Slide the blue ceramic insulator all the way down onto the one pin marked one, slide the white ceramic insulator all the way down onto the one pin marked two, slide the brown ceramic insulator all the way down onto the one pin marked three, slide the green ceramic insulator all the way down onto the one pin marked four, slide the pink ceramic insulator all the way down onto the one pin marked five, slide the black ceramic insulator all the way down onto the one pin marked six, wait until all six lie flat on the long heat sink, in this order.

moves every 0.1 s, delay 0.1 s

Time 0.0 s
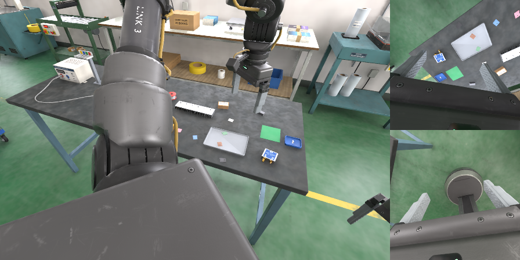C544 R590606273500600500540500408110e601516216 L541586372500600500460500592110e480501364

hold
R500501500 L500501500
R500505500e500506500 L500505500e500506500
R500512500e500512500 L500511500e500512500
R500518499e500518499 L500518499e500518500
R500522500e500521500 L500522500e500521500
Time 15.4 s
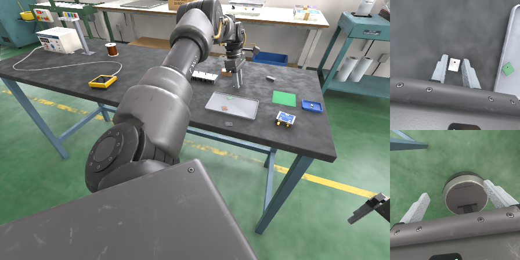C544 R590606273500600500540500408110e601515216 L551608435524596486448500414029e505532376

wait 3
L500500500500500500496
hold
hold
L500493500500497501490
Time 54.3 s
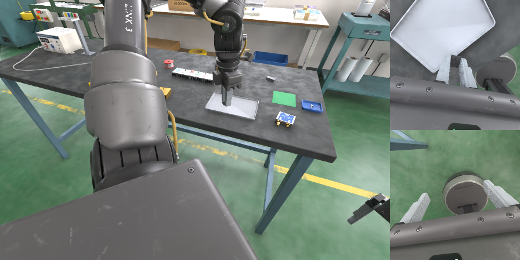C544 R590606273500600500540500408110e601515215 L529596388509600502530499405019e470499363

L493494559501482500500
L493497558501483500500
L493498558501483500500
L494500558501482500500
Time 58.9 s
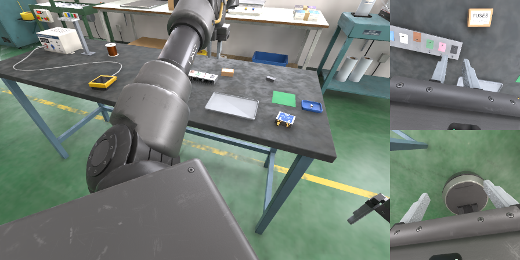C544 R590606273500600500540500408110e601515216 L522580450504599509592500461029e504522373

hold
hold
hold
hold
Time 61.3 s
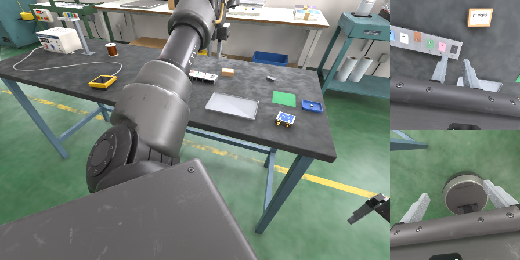C544 R590606273500600500540500408110e601515216 L522580450504599509592500461029e504522373

hold
hold
hold
hold
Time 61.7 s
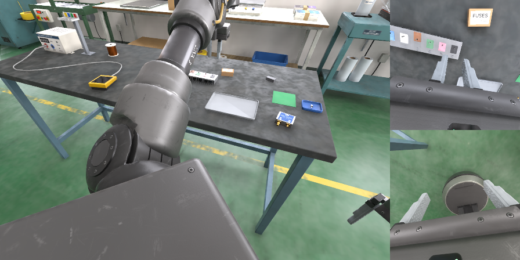C544 R590606273500600500540500408110e601515216 L522580450504599509592500461029e504522373

done
